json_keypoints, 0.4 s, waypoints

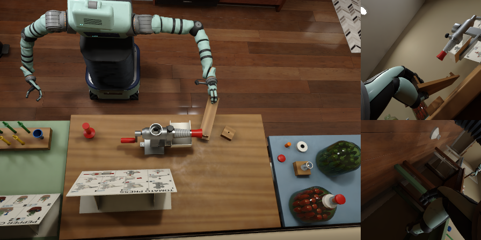R 368 -500 362, 94 -29 -16, 28 96 -7, 56, tips 13 5 105, 17 74 105, 4 74 105. L 604 602 806, 93 5 -37, -37 0 -93, 4, tips 12 -30 102, 18 -46 102, 3 -47 99. Base. Camera 1272 228 2173, -38 13 -92, 5 99 12
{"right": {"points": [254.8, -466.0, 380.9, 357.7, -536.8, 364.6, 378.8, -463.7, 358.8], "thumb": [12.5, 4.9, 104.6], "index": [17.5, 73.6, 105.0], "middle": [3.8, 73.9, 105.0]}, "left": {"points": [492.5, 595.5, 850.3, 599.1, 601.9, 794.3, 608.1, 601.9, 816.7], "thumb": [11.7, -29.7, 101.7], "index": [17.5, -46.1, 102.3], "middle": [3.3, -46.6, 99.4]}, "base": [0.0, 0.0, 0.000]}

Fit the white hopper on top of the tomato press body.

{"right": {"points": [254.8, -466.1, 380.8, 357.6, -536.8, 364.4, 378.7, -463.8, 358.8], "thumb": [13.0, 4.1, 104.5], "index": [17.4, 72.7, 105.4], "middle": [3.8, 74.1, 105.0]}, "left": {"points": [510.9, 588.6, 838.2, 619.2, 602.1, 787.3, 626.1, 603.0, 806.0], "thumb": [17.1, -62.7, 81.8], "index": [16.9, -36.3, 98.6], "middle": [4.5, -33.7, 91.1]}, "base": [0.2, 0.0, 0.000]}
